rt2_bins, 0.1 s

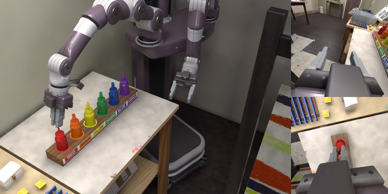R 237 -766 169, 7 -26 -96, -96 -30 1, 12. L 346 -252 99, 51 -82 -26, -85 -53 -1, 68. Base. Camera 1146 -1083 997, -61 49 -62, 63 78 0

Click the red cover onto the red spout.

0 128 128 126 128 127 128 254 128 128 128 128 128 128 71 128 128 128
